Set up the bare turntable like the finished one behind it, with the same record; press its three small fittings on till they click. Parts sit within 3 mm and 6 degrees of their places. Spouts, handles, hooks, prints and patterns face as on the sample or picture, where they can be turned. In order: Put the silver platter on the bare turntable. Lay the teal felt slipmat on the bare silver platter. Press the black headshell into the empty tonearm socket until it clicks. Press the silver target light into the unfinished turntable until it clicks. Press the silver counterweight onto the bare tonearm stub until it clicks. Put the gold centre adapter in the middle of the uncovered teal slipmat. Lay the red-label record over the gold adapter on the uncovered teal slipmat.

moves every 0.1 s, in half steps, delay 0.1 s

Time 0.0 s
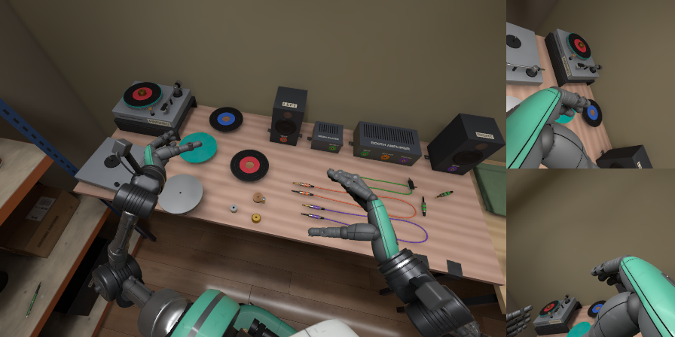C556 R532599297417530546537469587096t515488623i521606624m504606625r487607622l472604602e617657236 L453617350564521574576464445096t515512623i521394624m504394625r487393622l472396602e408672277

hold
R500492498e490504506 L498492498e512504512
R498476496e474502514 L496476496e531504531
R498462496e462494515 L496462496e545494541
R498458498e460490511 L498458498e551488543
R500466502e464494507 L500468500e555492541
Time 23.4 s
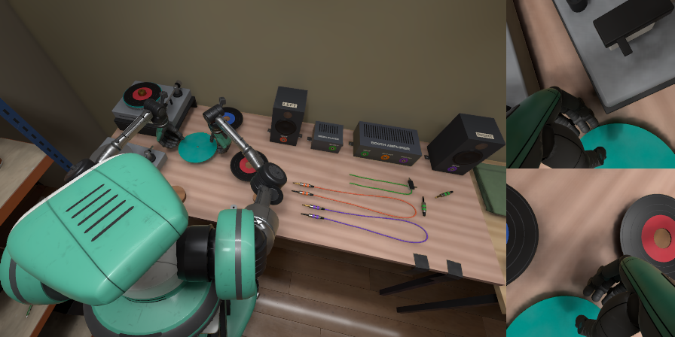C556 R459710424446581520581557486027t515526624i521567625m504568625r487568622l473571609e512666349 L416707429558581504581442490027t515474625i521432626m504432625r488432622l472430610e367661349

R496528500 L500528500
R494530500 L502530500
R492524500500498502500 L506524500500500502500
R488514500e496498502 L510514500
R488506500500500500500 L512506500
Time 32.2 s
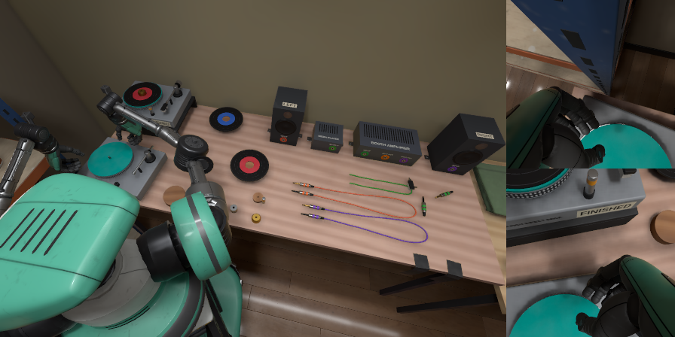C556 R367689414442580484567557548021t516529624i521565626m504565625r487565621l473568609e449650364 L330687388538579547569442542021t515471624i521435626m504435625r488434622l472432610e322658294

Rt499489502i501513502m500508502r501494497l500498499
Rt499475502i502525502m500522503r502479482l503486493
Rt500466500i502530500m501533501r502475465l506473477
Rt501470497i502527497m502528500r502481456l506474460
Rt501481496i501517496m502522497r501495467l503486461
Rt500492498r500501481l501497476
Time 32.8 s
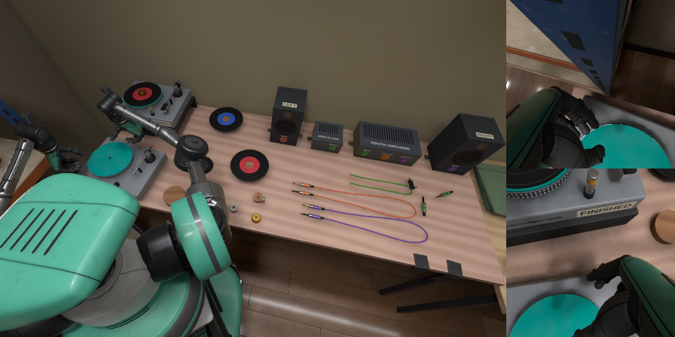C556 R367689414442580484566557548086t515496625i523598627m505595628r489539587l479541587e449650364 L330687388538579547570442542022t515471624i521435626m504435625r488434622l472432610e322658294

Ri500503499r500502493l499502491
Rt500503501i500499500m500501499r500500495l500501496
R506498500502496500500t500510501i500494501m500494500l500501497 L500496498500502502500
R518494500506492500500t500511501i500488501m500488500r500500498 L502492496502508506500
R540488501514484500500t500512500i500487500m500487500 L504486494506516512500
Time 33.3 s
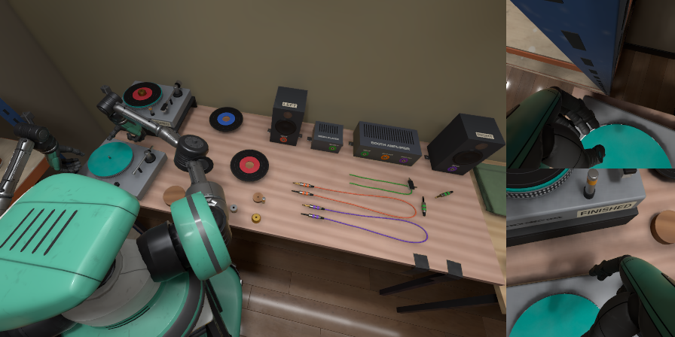C556 R368689414443580484566557549096t515492624i524602625m506605625r490540567l479539561e450650364 L330687387538580547570442542022t515471624i521435626m504435625r488434622l472432610e321658294

R564484503520474498500t500511500i500490500m500488500 L504482490510526518500
R586484505526462498500t500512500i500490500m500488500 L506478486512536526500
R604486502532454497500t500514500i500489500m500488500 L506478484515542530500
R614488502534450495500t500513500i500490500m500488500e648504496 L508482482515548532500
R618492500534448495500t500511500i500489500m500488500 L506484482515550534500
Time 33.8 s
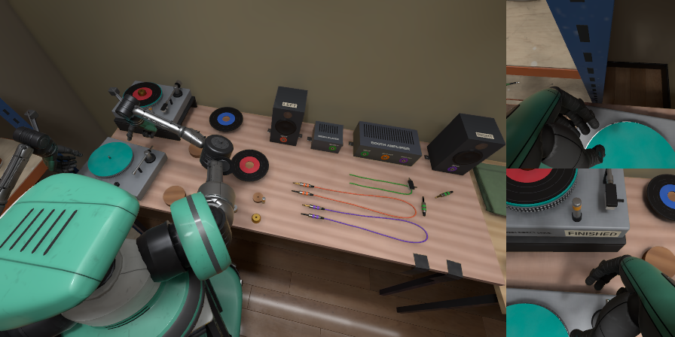C556 R385686414448584486550544574059t515511624i524584626m506585625r490540566l479539560e473654367 L331682385535582546587454517022t515471624i521435626m504435625r488434622l472432610e317658288

R616494500534446493500t500502500i500498500m500498500 L506486480515550534500e469496451
R616494502532444493500t501513498i500492499m500493499r500500498l500500498 L506486480515550532500e469490447
R616496502530444493500t500501500i500497500m500497500r501500500l500499500 L506488480515552530500
R618496504528444494500t500507499i500494499m500495499r500500499l500500499 L506490482515552530500
R618498504528444494500t501515496i499490498m500490498r500501498l500500498 L506492482513552532500
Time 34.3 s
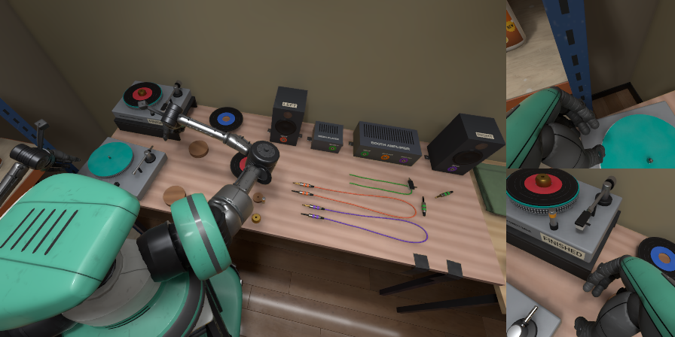C556 R416685414459591489509516598033t516525624i524572625m506573625r490540565l478539559e510651358 L332679380530585542594482470022t515471624i521435626m504435625r488434622l472432610e309656275

R618498504526442494500t500497500i500501500m500500501r499500501l500500501 L506490482513552532500
R618500502524440494500m500502501 L506490482511552530500
R618500502524440492500r500500502l501500502 L506492482510552528500
R616500504524442492500 L504492482510552528500
R614500504520442492500 L504492482510552528500
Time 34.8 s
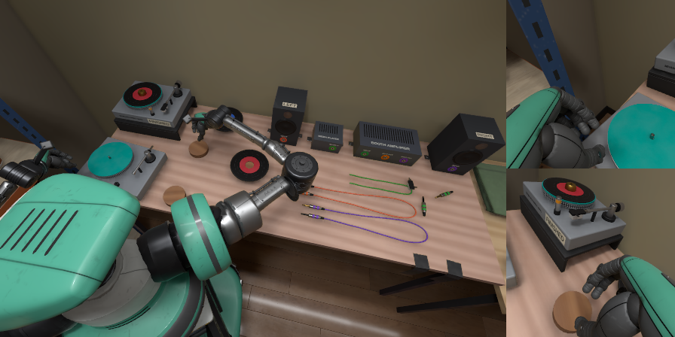C556 R447685415470595492458495591034t515523624i523572625m506572625r490540566l478539560e533639338 L333677375525589539571511430022t515471624i521435626m504435625r488434622l472432610e304655261

R612500504518440492500 L504492482508552528500e489476454
R612502504518440490500 L506494482508554528500
R614502502518438490500 L506492482508554528500
R614502502516436490500 L506494482506556526500
R616500502514436490500 L504492482504556526500
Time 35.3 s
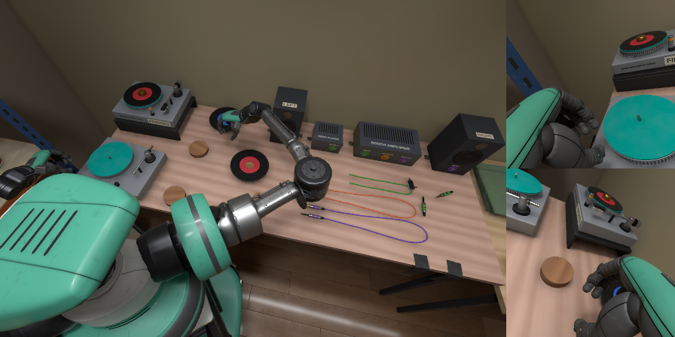C556 R477685416482598496419487557036t515521624i524572625m506572625r490541566l479539560e538632330 L334675370520591536526531408022t515471624i521435626m504435625r488434622l472432610e302650250

R614502502512436490500 L504494482504556526500
R606504502510440490500 L504494484506552524500
R592504502508448488500 L504496486504546522500
R572504501506460490500 L502496488502536516500
R548502499502472492500 L502496492502526510500
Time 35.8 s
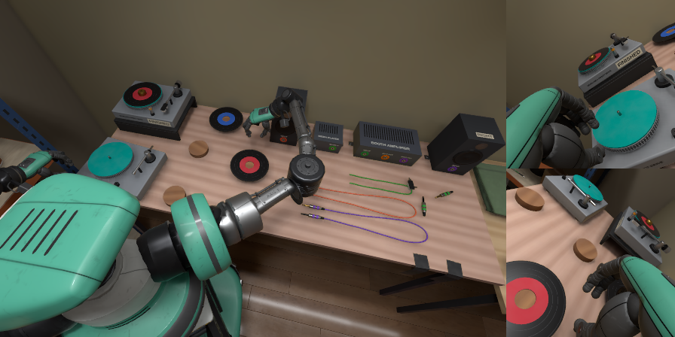C556 R506685416491600500401491507036t515521624i524572625m506572625r490541566l479539560e534637336 L335674366515593532475535410022t515471624i521435626m504435625r488434622l472432610e301647247

R526502500500484494500 L502498494502514506500
R510500500500492496500 L502500498500506504500
R502500500
hold
hold
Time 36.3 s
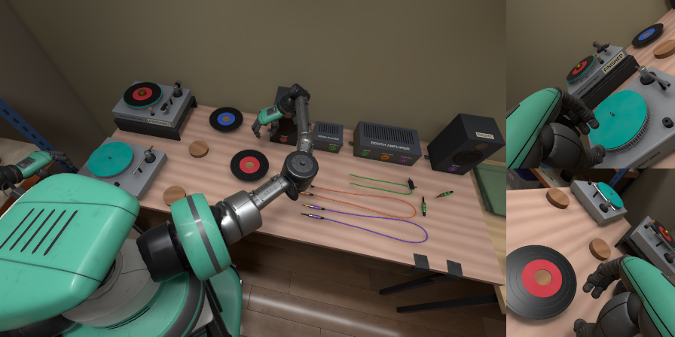C556 R513685416495600500400495493036t515521624i524572625m506572625r490541566l479539560e531639340 L336674365514594531462534414022t515471624i521435626m504435625r488434622l472432610e301647247

hold
hold
B499498500
B497495499
B494491498
B491487497
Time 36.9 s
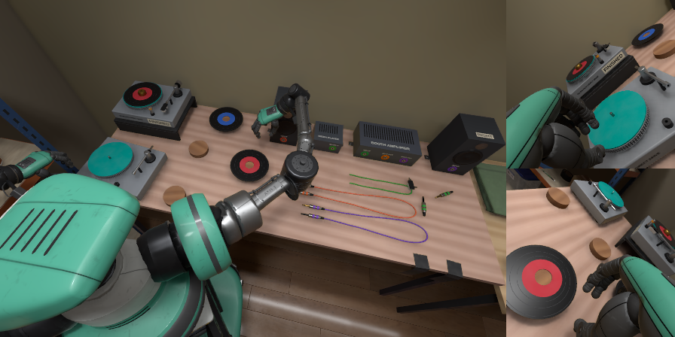C556 R513685416495600500400495493036t515521624i524572625m506572625r490541566l479539560e532639340 L336674365514594531462534414022t515471624i521435626m504435625r488434622l472432610e302647248

B489483496
B487480496
B485477495
B483473494
B481470493
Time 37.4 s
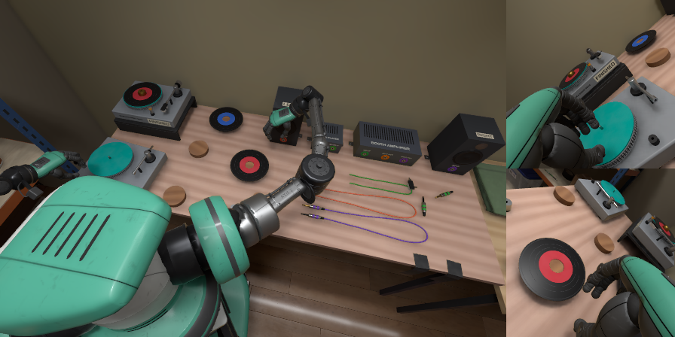C556 R526686414495600500400495494036t515521624i524572625m506572625r490541566l479539560e544639337 L348674365514594531461534415022t515471624i521435626m504435625r488434622l472432610e312647248

B479467493
B477465493
B475463492
B474461492
B473458491
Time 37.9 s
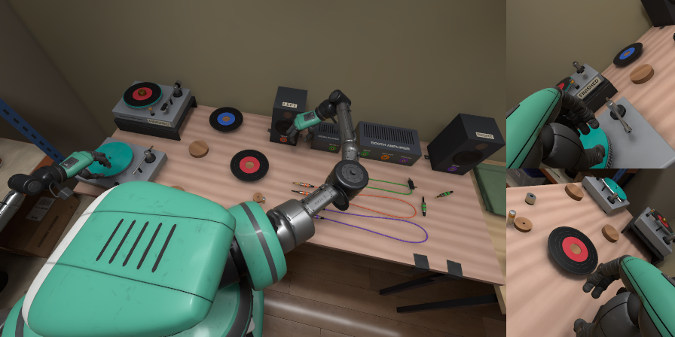C556 R551686409495600500400495497036t515521624i524572625m506572625r490541566l479539560e566639332 L372674364515594531459534416022t515471624i521435626m504435625r488434622l472432610e332647248

B472457491
B471456490
B471455490
B471454490
B470454491
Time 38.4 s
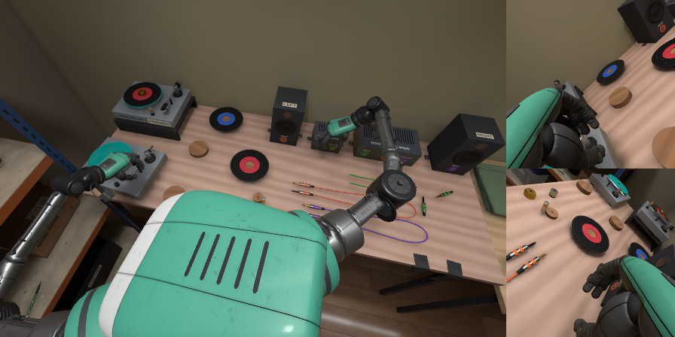C556 R582686401495600500400495500036t515521624i524572625m506572625r490541566l479539560e595639324 L402674363516594530456534417022t515471624i521435626m504435625r488434622l472432610e358647248

B470454490
B470455490
B471456490
B472457491
B473458491
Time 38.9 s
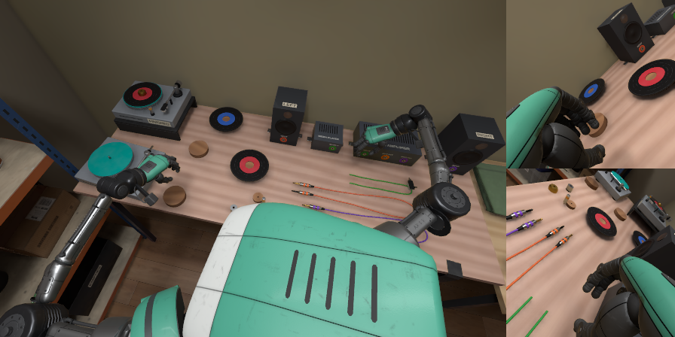C556 R615686392495600500400495504036t515521624i524572625m506572625r490541566l479539560e625639314 L433673360517594530453534419022t515471624i521435626m504435625r488434622l472432610e386647247

L498500500 B474459491
B475461492
B476464492
B478467493
B480469493
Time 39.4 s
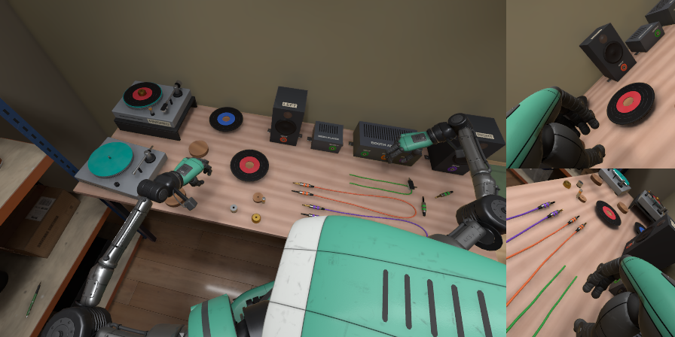C556 R643686383495600501400495507036t515521624i524572625m506572625r490541566l479539560e651639305 L461673357518594529450534420022t515471624i521435626m504435625r488434622l472432610e410647245

B482472494
B484475495
B486478496
B488482496
B490486497
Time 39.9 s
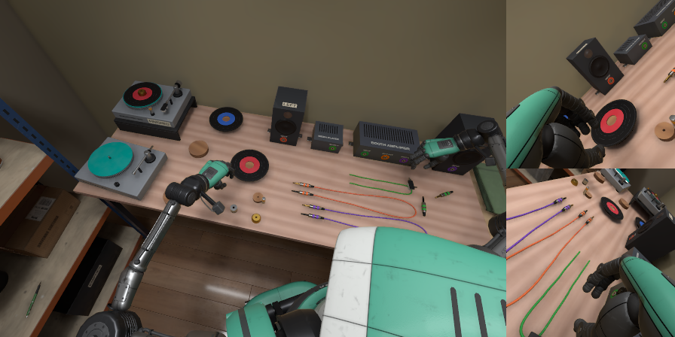C556 R662686376495600501401495509036t515521624i524572625m506572625r490541566l479539560e668639299 L479673354519594529449534421022t515471624i521435626m504435625r488434622l472432610e426647244

B493490498
B496493499
hold
hold
hold
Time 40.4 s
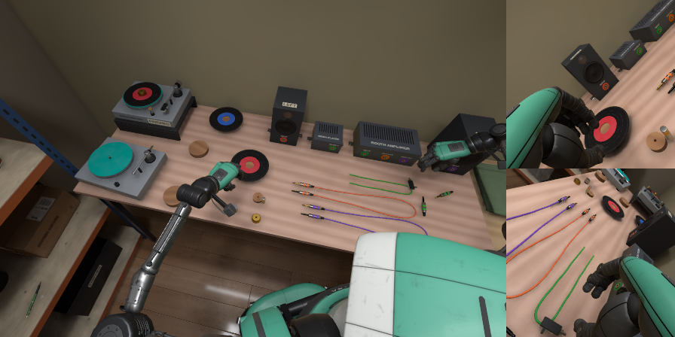C556 R669686374495600501401495510036t515521624i524572625m506572625r490541566l479539560e674639296 L486673353519594529448534422022t515471624i521435626m504435625r488434622l472432610e432647243

hold
hold
hold
hold
hold
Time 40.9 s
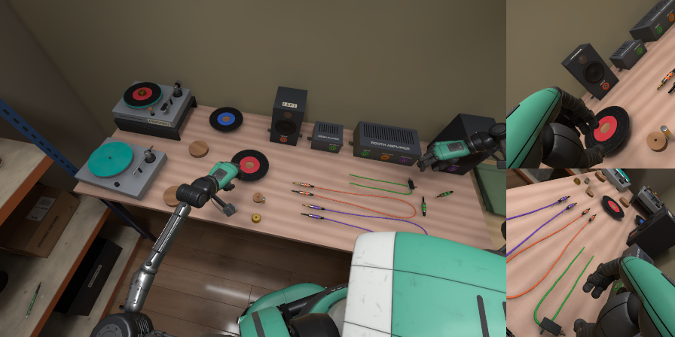C556 R669686374495600501401495510036t515521624i524572625m506572625r490541566l479539560e674639296 L485673353519594529448534422022t515471624i521435626m504435625r488434622l472432610e432647243

hold
R500518500
R500540500
R498570500
R498586500
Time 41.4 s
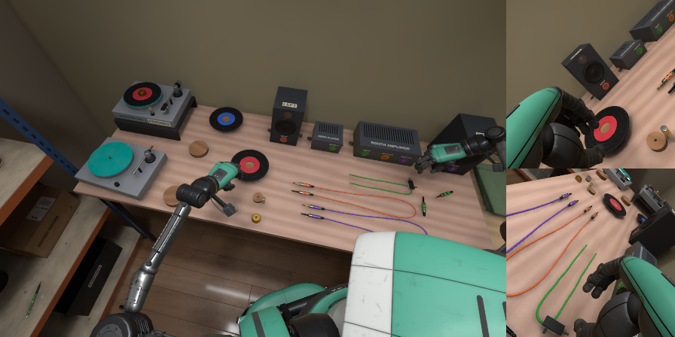C556 R668691374495600501401495510036t515521624i524572625m506572625r490541566l479539560e674640296 L485673353519594529448534422022t515471624i521435626m504435625r488434622l472432610e432647243

R500580498500502500500
R500556500
R500528500
hold
R500500498
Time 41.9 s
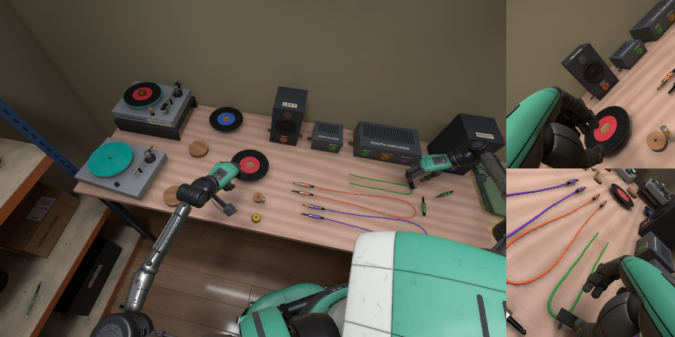C556 R668706374495600501401495511036t515521624i524572625m506572625r490541566l479539560e673644298 L485673353519594529448534422022t515471624i521435626m504435625r488434622l472432610e432647243

hold
hold
R504506502
R508516504500502500500
R510528506500504500500
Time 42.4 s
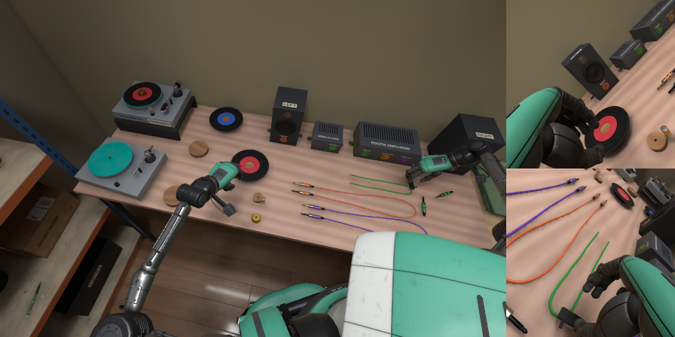C556 R669707374495600501401495511036t515521624i524572625m506572625r490541566l479539560e673644298 L485673353519594529448534422022t515471624i521435626m504435625r488434622l472432610e432647243

R508536506500504500500
R504538504
R500536502
R500528500500500500500
R500518500
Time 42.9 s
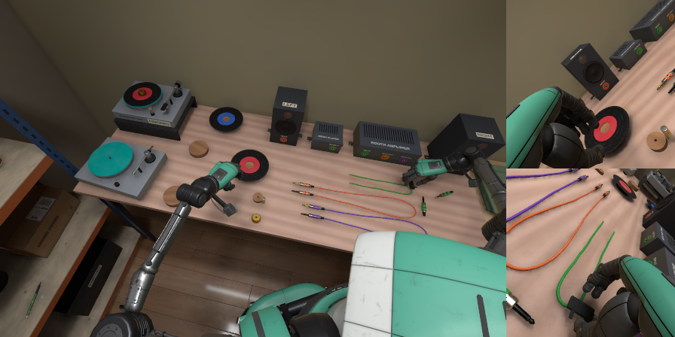C556 R670716375495600501401495513036t515521624i524572625m506572625r490541566l479539560e670648301 L485674353519594529448534422022t515471624i521435626m504435625r488434622l472432610e432647243

R500508500
hold
hold
hold
R502500500t500504500i500495500m500495500
R502500500500502500500
